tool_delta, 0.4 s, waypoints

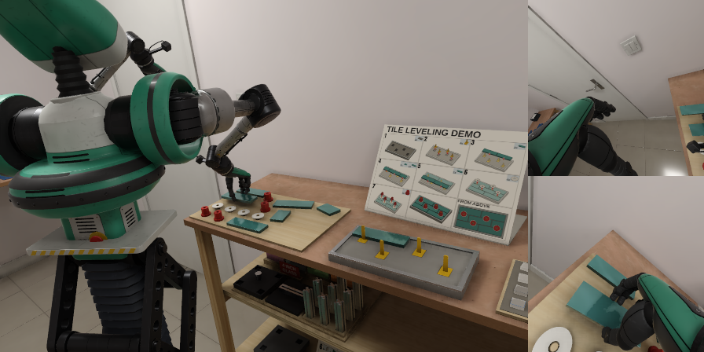R -166 519 1307, 1 100 3, 61 -3 79, 43, tips 14 14 124, 24 72 125, 7 72 124, -10 40 59, -21 40 53. L -380 118 1343, 0 100 0, -18 0 -98, 96, tips 15 12 123, 21 -106 124, 4 -106 125, -13 -107 122, -28 -104 102. Base. Camera 1412, -4 33 94, 99 13 0

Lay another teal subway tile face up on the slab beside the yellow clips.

R498501470500501500486t502522496i498489497m500492498r500501499l500501499 L500500499500500500500 B500500501
